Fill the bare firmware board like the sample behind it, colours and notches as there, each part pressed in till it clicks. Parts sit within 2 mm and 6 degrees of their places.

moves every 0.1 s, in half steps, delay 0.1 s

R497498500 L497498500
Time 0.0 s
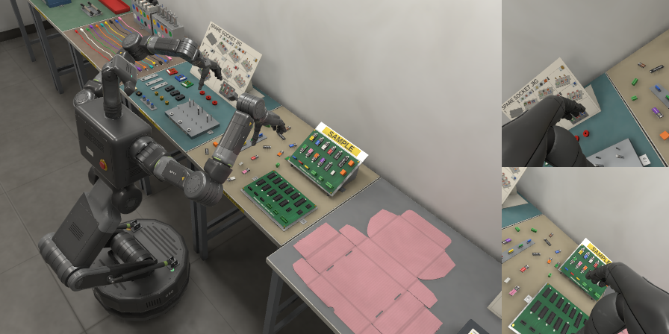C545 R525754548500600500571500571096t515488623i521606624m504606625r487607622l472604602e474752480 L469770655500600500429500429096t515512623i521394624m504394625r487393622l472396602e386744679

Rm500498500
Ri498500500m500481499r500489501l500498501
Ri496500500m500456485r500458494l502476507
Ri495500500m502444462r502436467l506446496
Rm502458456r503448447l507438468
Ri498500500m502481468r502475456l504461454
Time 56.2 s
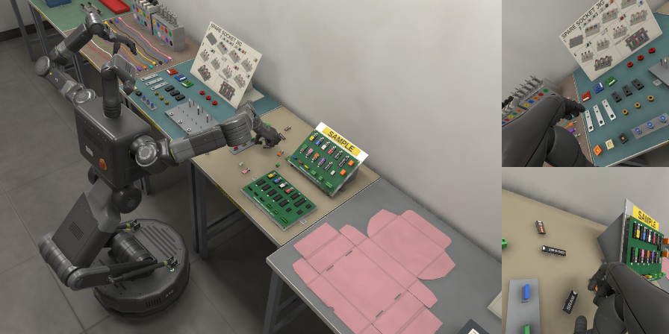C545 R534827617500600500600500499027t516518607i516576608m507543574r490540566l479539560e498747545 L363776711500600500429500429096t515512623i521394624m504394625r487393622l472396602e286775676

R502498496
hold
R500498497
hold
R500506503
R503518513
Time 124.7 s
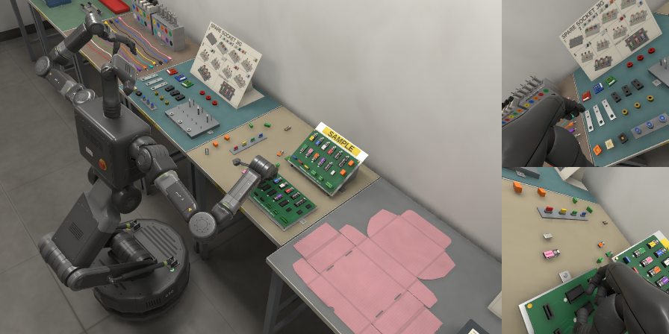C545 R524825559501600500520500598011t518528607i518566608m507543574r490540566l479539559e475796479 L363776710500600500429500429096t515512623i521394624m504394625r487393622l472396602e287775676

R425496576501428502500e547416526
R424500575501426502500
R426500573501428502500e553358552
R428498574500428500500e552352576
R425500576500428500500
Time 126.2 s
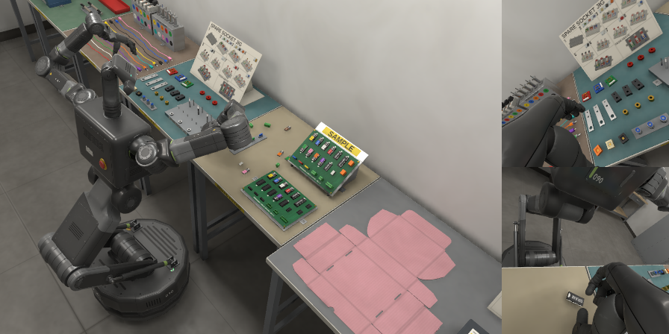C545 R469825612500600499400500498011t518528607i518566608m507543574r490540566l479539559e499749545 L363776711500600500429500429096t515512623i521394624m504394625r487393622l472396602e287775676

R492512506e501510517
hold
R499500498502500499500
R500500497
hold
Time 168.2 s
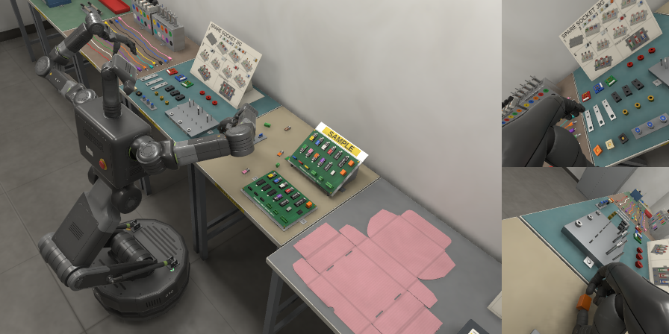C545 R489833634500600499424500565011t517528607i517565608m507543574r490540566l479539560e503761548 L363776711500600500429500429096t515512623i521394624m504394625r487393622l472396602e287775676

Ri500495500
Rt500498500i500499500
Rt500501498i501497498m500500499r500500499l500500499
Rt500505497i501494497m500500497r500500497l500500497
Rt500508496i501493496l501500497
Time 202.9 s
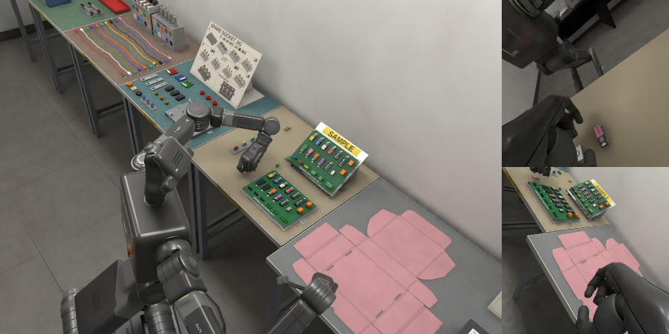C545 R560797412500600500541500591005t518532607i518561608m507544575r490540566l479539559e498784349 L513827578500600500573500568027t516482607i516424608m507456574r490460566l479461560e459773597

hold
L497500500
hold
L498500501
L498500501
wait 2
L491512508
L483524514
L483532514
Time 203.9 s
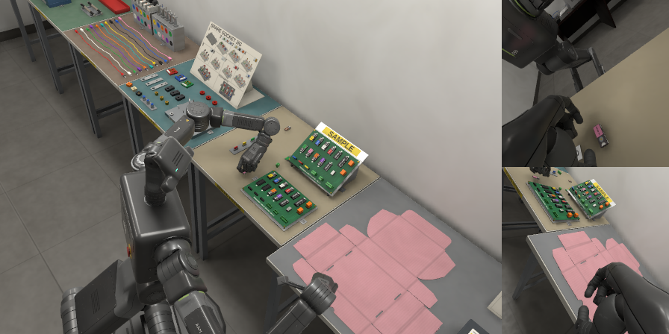C545 R560797412500600500541500591005t518532607i518561608m507544575r490540566l479539559e498784349 L513828578500600500573500568027t516482607i516424608m507456574r490460566l479461560e459773597

L489530509
L494520502
L496512501
hold
hold
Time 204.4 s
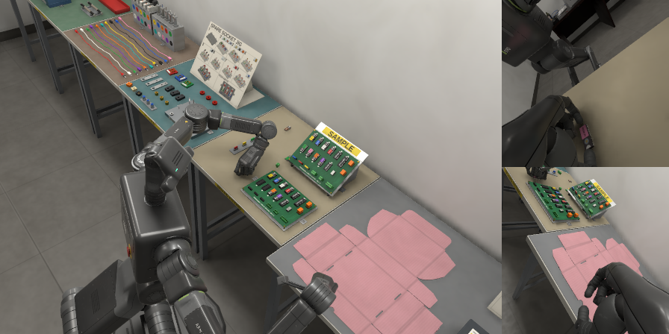C545 R560797412500600500541500591005t518532607i518561608m507544575r490540566l479539559e498785349 L511835580500600500573500568027t516482607i516424608m507456574r490460566l479461560e457777598

hold
Lt501495500i501505500
hold
Li500505500
Li500505500
Lt499502499i500502499
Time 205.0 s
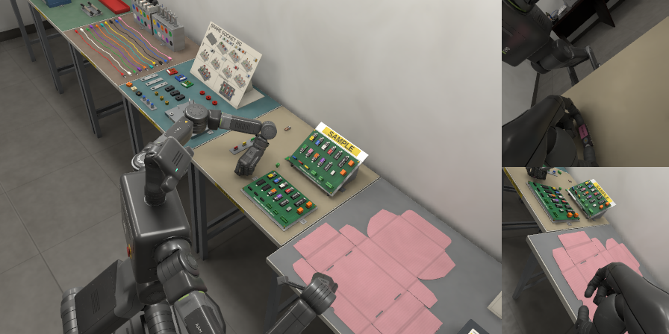C545 R560797412500600500541500591005t518532607i518561608m507544575r490540566l479539559e498785349 L511835580500600500573500568021t517478607i517429608m507456574r490460566l479461560e457777598

Lt500498499i501504498m500500498r500500498l500500498
Lt500494498i501507497m500500497r500500497
Lt500492498m500500497l501500497
Lt500491498i501509498m500500497r500500497
Lm500500497r500500497l501499497
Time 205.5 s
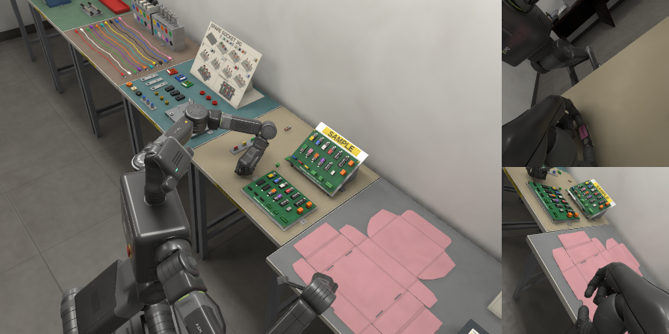C545 R560797412500600500541500591005t518532607i518561608m507544575r490540566l479539559e498785349 L511835580500600500573500568020t517478606i517431607m507456572r490460564l479461558e457777598

Li502509497m500500497
Lt501491497m500500497r500500497l500500498
Lm500500497l500500498
Lm500500497r500499497l500500498
L497492500
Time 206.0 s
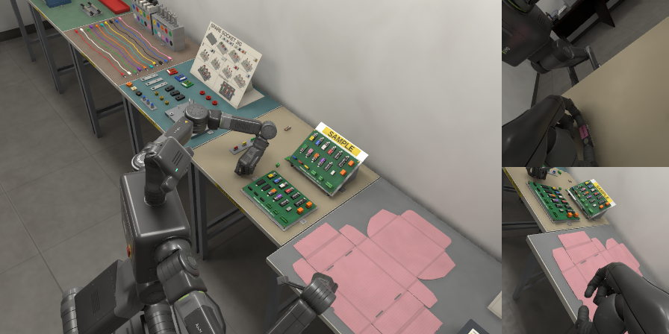C545 R560797412500600500541500591005t518532607i518561608m507544575r490540566l479539559e498785349 L511835580500600500573500568019t517478607i518431608m507456567r490460560l479460554e457776598

L497484500m500500497r500499498l500499498
L499464498500496500500
L502450496500486500500i501510496m500499498r500499498
L508450491500464500500e487478506
L513460484500440500500e478482510
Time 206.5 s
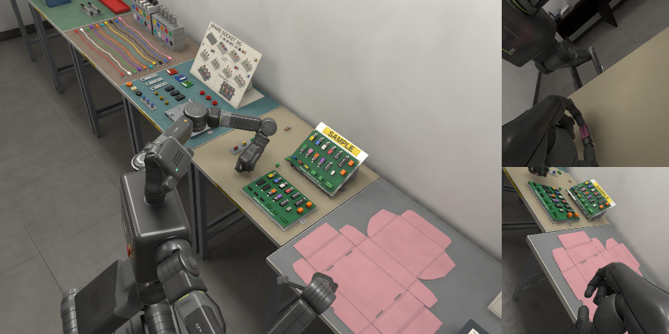C545 R560797412500600500541500591005t518532607i518561608m507544575r490540566l479539559e498785349 L511828579500600500569500573019t517478607i518431608m507456563r490458557l478459551e456773599

L515474480500426500500e469490515
L516488479499422498500e458498518
L515496477499420498500e450500520
L515498477499418498500e447500520
L515498477500420500500e447498517
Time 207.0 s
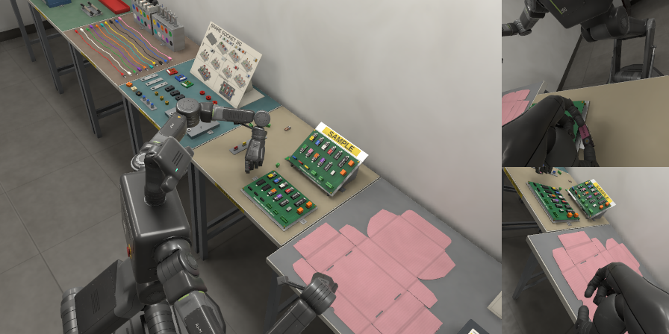C545 R560797412500600500541500591005t518532607i518561608m507544575r490540566l479539559e498785349 L516823574500600500510500599020t517478607i517431608m507455563r490458556l478459551e445772603

L516498479500420500500e450496515
L518498478499420498500
L517500476499420498500
L515498477499420498500
L515498477500422500500
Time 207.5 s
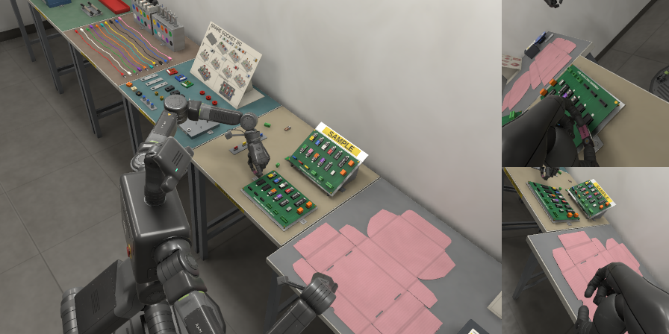C545 R560797412500600500541500591005t518532607i518561608m507544575r490540566l479539559e498785349 L520824569499600500449500586020t517478607i517431608m507455563r490458556l478459551e435771605

L515498477500424500500e483476501
L516498479500424500500e497470497
L516498479499426498500
L516498479499426498500
L516498479500426500500
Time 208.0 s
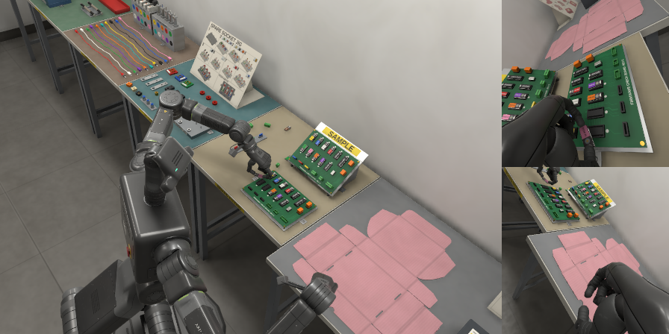C545 R560797412500600500541500591005t518532607i518561608m507544575r490540566l479539559e498785349 L525823563499600500406499535020t517478607i517431608m507455563r490458556l478459551e432766605

L518498478500422500500
L518498478502420499500
L519498479502420499500e577478471
L516502482500426500500e579476467
L513506484500436500500
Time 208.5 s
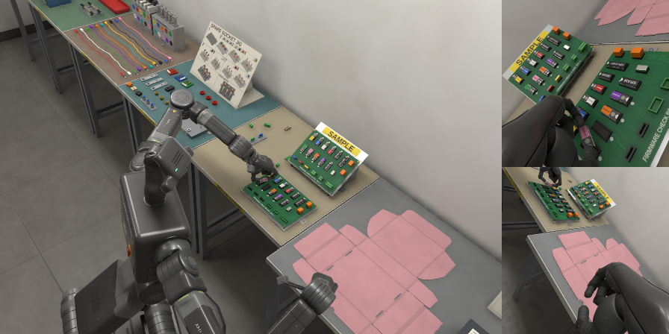C545 R560797412500600500541500591005t518532607i518561608m507544575r490540566l479539559e498785349 L530823557500600500407500463020t517478607i517431608m507455563r490458556l478459551e450760599

L508512488500452500500
L507516492500470497500
L500516497500484500500
L497508500500494500500
hold
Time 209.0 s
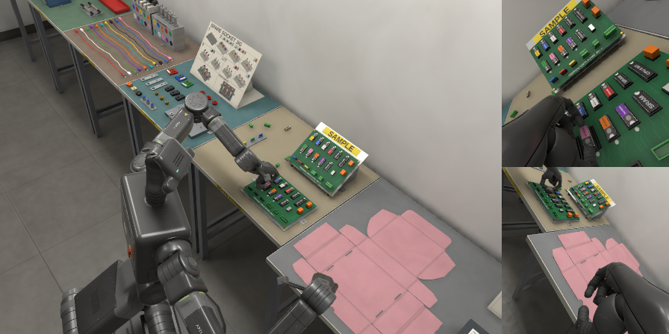C545 R561797412500600500541500591005t518532607i518561608m507544575r490540566l479539559e498785349 L532827555500600500423500437020t517478607i517431608m507455563r490458556l478459551e459760595

hold
L497504503476504483500
L497508505455508467500
L495510509463506471500
L494506505
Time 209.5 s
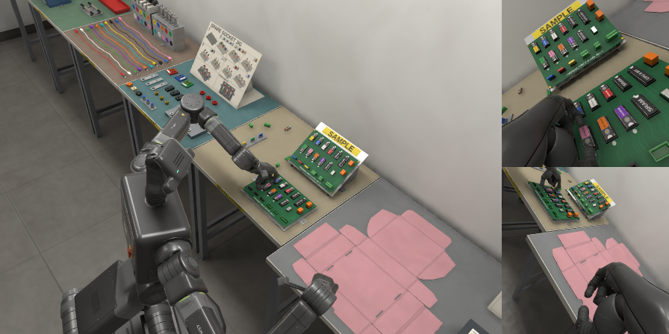C545 R561797412500600501541500591005t518532607i518561608m507544575r490540566l479539559e498785349 L533828554511598486421499438020t517478607i517431608m507455563r490458556l478459551e451765600

L499506498e497498500
L499506498e502498499
L500502500e500498500
hold
hold
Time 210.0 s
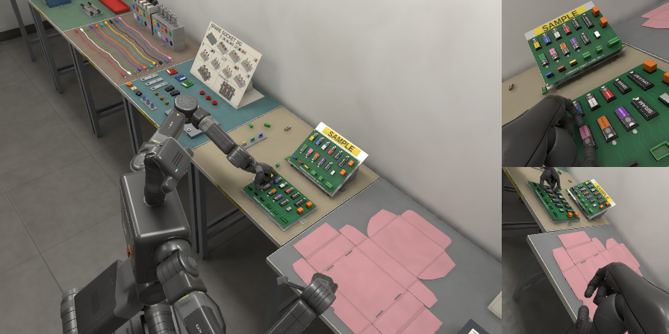C545 R560797412500600500541500591005t518532607i518561608m507544575r490540566l479539559e498784349 L532829554516596479421500439020t518478607i517431608m507455563r490458556l478459551e447767602

hold
hold
L498498501
hold
hold
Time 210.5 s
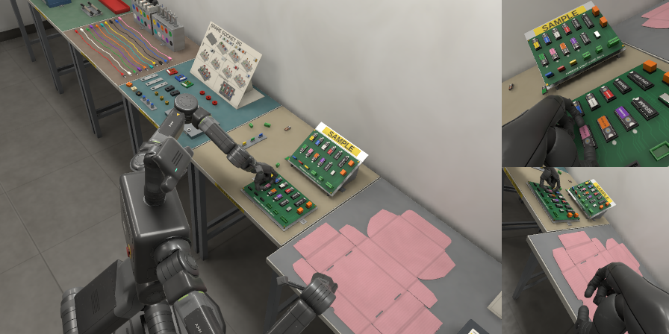C545 R560797412500600500541500591005t518532607i518561608m507544575r490540566l479539559e498784349 L532829554516596479421500439020t518478607i517431608m507455563r490458556l478459551e447767602

hold
Lt499495498i501506498r500499500
Lt500499500i500501500r500499500
Lt500501500i500499500r500501500
Lt500502500i500498500r500501500
Lt500503500i500497500
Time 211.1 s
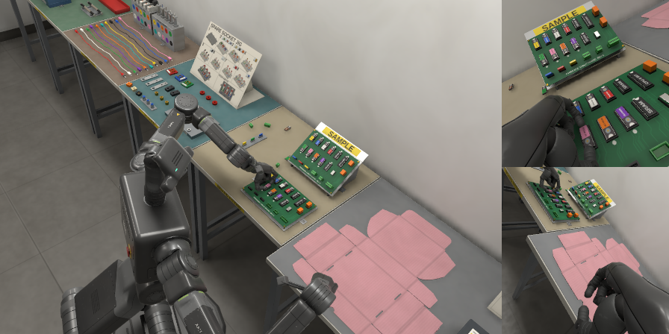C545 R560797412500600500541500591005t518532607i518561608m507544575r490540566l479539559e498784349 L532829554516597479421500439020t517478607i517430608m507455563r490458556l478459551e447767602

Li499496500m500501503r500501502l500501502
Lt499501500m500501507r500501504l500501503
Lt499500499m500502507
L498496501m500500506r500501506l501501505
L498490501m500500505
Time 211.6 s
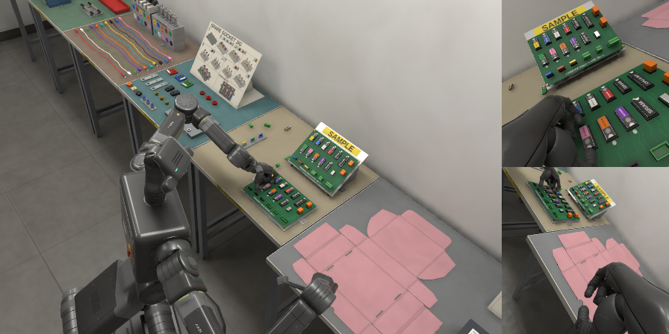C545 R560797412500600500541500591005t518532607i518561608m507544575r490540566l479539559e498784349 L532829554516597479421500439024t517480607i516426608m507457569r491459560l478460554e447767602

L498486501501500502500t501495500i501505500m500499504r499500505l501501505
L497490500507500505500t501489500i501511500
L497496500513500510500i502511500
L497498500519500513500t500492500i500506500r500500501
L497498500520500515500t499502500i500501499
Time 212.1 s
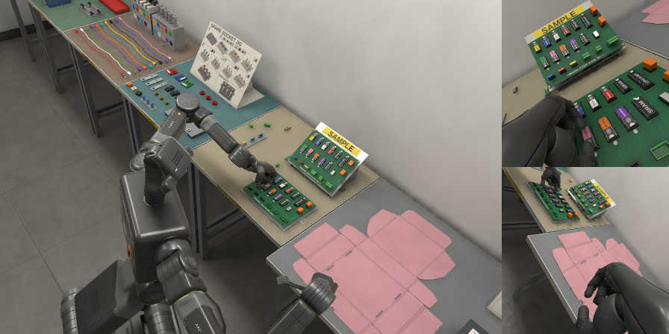C545 R560797412500600500541500591005t518532607i518561608m507544575r490540566l479539559e498784349 L532828555511598485421500439010t517471606i518436608m507456574r490460566l479461560e449765601

L497500500520500515500t500503499i501503498m500500499r500500499l500499499
L496502498516500513500t500504500i500502500m499500500r500499500l500499500
L497502500512500508500t501498500r500499500
L497506500507500505500t500496501m500500501r500500501
L497518503t500495500l500501500e509502495
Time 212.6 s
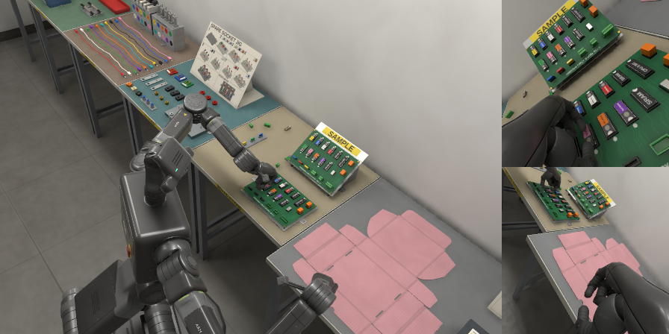C545 R560797412500600500541500591005t518532607i518561608m507544575r490540566l479539559e498784349 L532829555500600500421500439008t518471607i518438608m506456574r490459566l479460560e458762596

L497528503t500498499i500503499m501500500r500501499e509508495
L496536501t501496498i501505498m500500497r500500497l500500497
L496540501500500503500t501493497i501508497l501500497
L494540499i501507498m500500497r500500497
Lt501496500m500500497r500500497l501499497
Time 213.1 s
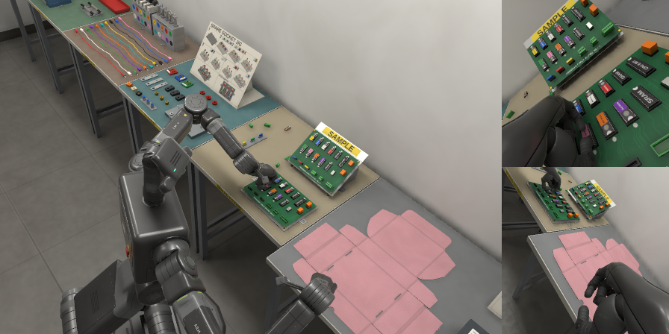C545 R560797412500600500541500591005t518532607i518561608m507544575r490540566l479539559e498784349 L532830555502600500421502439001t517465602i519442603m506456571r490460563l479461557e458762596

Lm500500497
Lm500500497r500500497
L493532498t501499502i500503502l500500498
L493514498t501501504i500501503r500500499l500500499
L493490498t500505505i499497504m500500502r500500502l500500502
L496470501t500508505i499493504m500499504r500500504l501502503
